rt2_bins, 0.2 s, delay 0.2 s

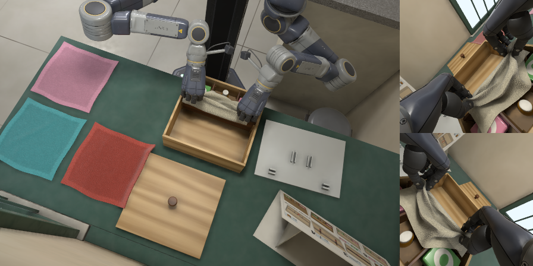R 387 36 137, 3 0 -100, 96 29 3, 4, tips 16 30 124, 22 50 125, 4 49 126, -13 47 122, -28 49 109. L 388 204 137, 3 0 -100, -96 29 -3, 1, tips 17 -35 124, 22 -53 126, 4 -50 127, -12 -47 121, -28 -49 109. Base. Camera 891 154 1130, -36 -6 -93, -33 94 7

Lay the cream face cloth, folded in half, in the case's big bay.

0 138 128 118 128 127 128 255 128 128 128 128 128 128 128 128 128 128 128 128 128 128 128 138 128 117 128 128 128 255 128 128 128 128 128 128 128 128 128 128 128 128 128 128 128 128 128 128
